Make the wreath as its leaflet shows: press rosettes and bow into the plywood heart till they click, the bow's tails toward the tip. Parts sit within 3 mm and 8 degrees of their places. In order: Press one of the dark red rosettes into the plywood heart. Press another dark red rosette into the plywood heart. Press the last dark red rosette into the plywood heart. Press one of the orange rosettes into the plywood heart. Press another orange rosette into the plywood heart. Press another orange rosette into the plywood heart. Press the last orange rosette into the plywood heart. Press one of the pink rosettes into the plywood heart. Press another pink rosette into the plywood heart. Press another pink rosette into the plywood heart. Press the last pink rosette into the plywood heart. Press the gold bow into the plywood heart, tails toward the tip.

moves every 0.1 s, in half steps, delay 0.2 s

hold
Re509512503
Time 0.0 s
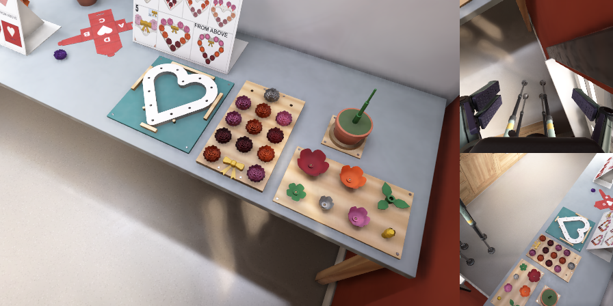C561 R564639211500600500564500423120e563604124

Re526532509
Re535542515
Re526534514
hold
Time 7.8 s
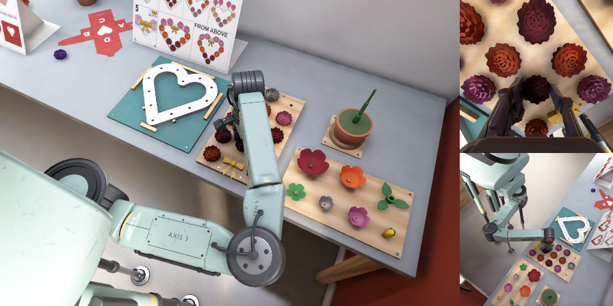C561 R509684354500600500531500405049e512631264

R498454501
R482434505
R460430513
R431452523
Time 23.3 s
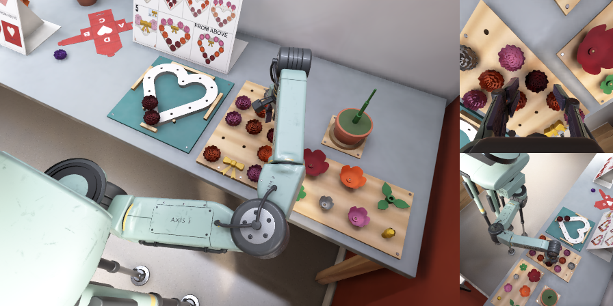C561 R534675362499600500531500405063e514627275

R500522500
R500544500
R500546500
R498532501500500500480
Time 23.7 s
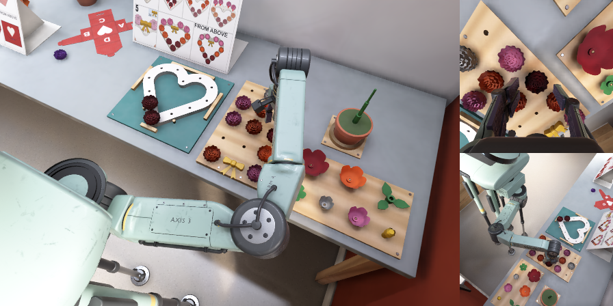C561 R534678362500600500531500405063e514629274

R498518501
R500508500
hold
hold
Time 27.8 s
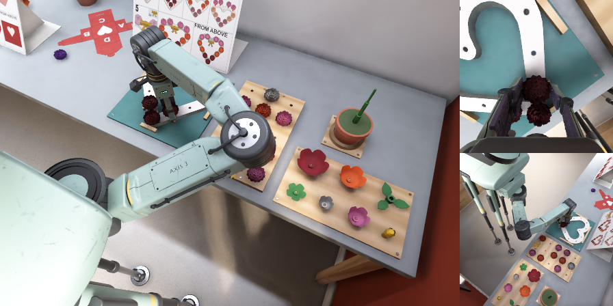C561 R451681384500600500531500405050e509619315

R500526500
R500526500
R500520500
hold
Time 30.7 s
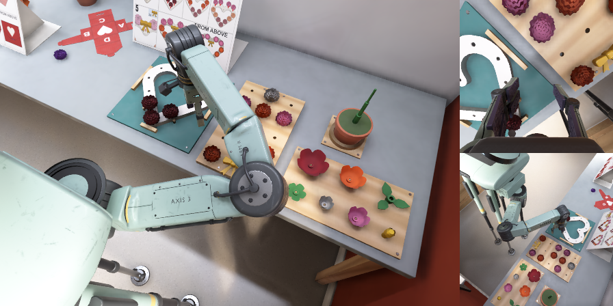C561 R477670371499600501531501405063e514621288

R602500450e490508432
R600502449e480482431
R597502451e479482441
R597504451e486502454
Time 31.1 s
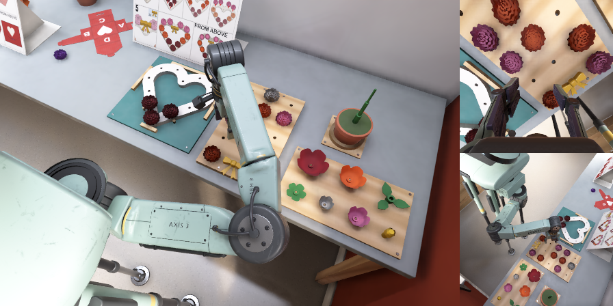C561 R502670358499600501531501405063e511624268

R591512455e492514467
R568522465
R540528480
R519520492
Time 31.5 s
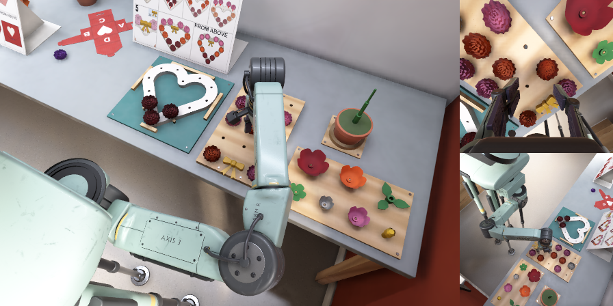C561 R522671348499600500531501405063e509626259

hold
hold
hold
R500522500
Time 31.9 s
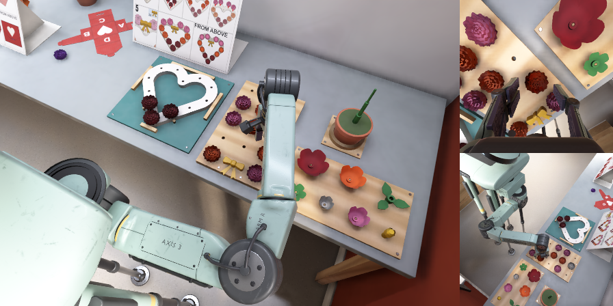C561 R526675346499600500531500405063e509628258

R500542500
R499544498
R500534500500500500480
R498520501
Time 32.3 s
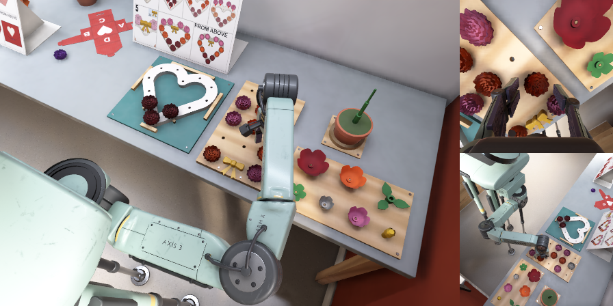C561 R526680346500600500531500405063e510631258

R500508500
hold
hold
hold
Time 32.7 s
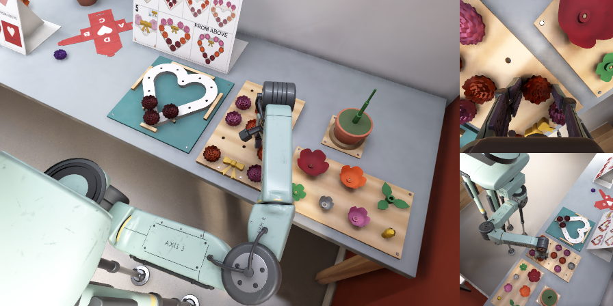C561 R526684346500600500531500405052e510632257

hold
R500500500500500500493
R500500500500500500504
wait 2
R500478500
R497454502
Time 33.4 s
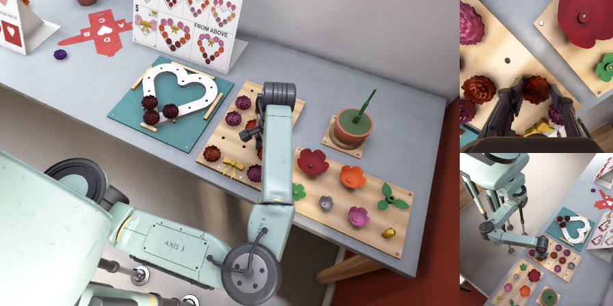C561 R526684346500600500531500405049e510632257

R483434511
R468430524
R443450541
R425478556
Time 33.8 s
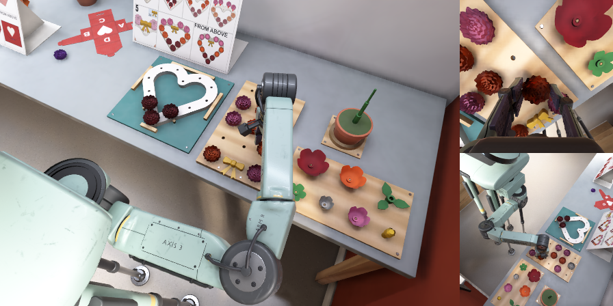C561 R523673348500600500531501405049e509626260

R415494563
R415500563500500500500
R413500564
R412500562
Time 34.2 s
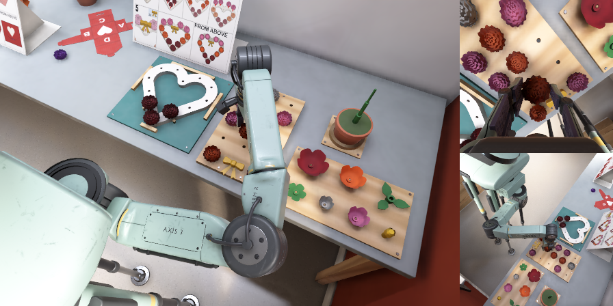C561 R507668360500600500531500405049e512621272

R412500562
R413502564
R413502564
R416504562
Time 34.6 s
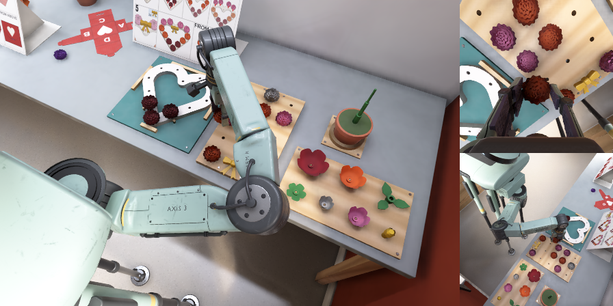C561 R488669374500600500531500405049e512617290

R420512560e486486582
R425522553e484490576
R450534537
R478538517
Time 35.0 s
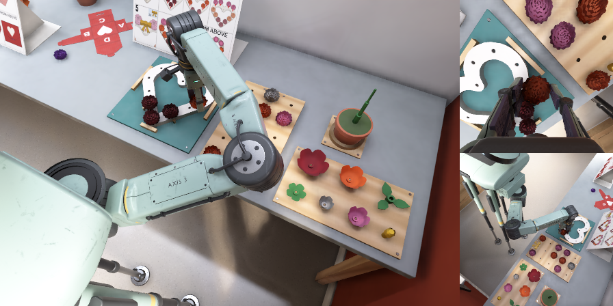C561 R470671387500600499531499405049e509614308

R493526505
hold
hold
hold
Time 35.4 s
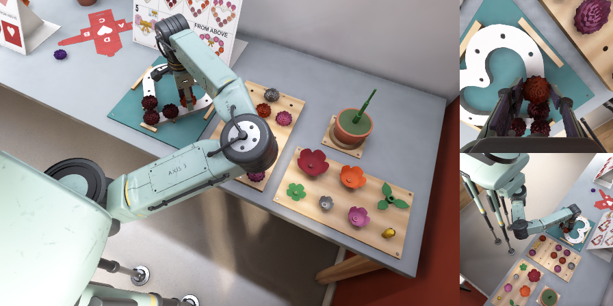C561 R465677390500600500531500405049e509616312

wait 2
R500508500
R500516500
R500520500
R500520500
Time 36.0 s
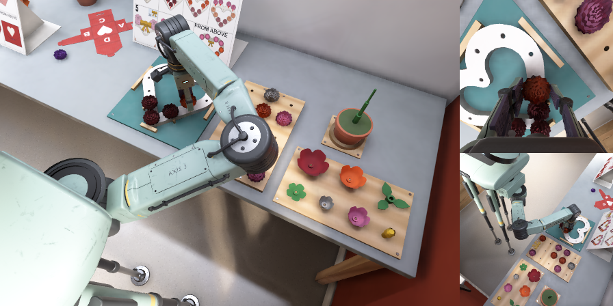C561 R465678390500600500531500405049e510617312

R500520500
R500520500
R500520500
R500526500
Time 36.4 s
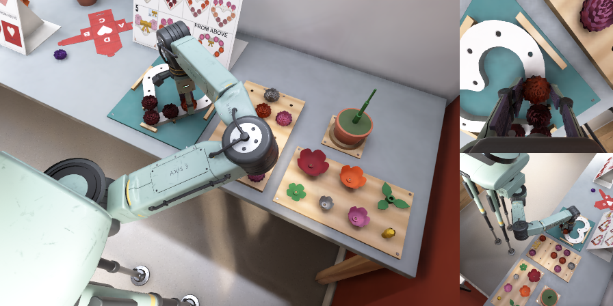C561 R465682390500600500531500405049e510618312

hold
R500520500
hold
hold
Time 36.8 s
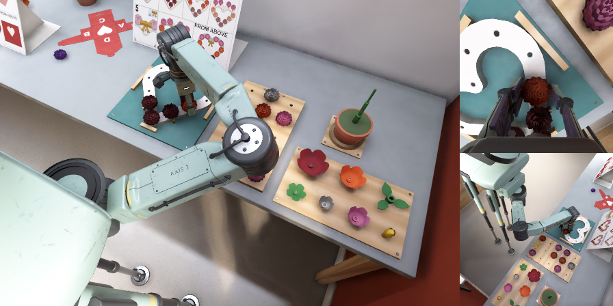C561 R465683390500600501531501405049e510619312

R500508500
R500500500
R500496500
R498494501
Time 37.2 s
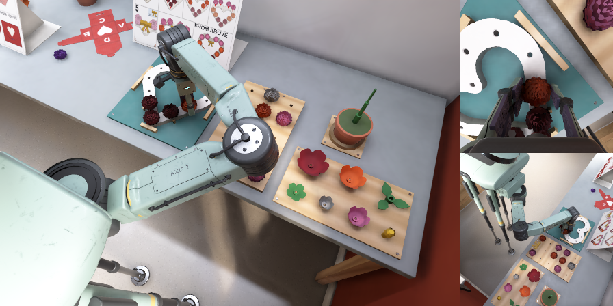C561 R465683390500600500531500405049e510619312

hold
R500496500
hold
hold
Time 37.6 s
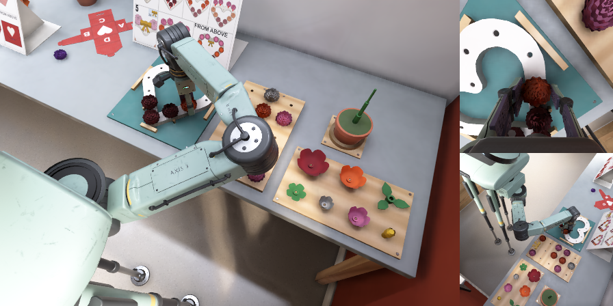C561 R465682390500600500531499405049e510618312

R500502500
R500506500501500502511
hold
hold
hold
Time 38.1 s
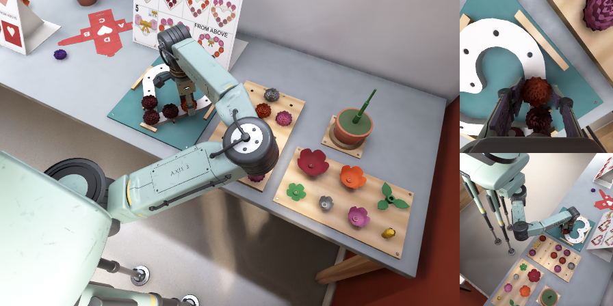C561 R465683390500600500531500405053e510619312

R500498500
R500480500
R503460501
R519444499
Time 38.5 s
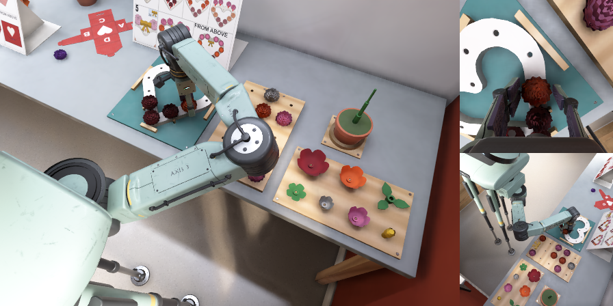C561 R465681390500600500531500405060e510618312

R541442496500500500503
R570458496
R589480495
R599496493
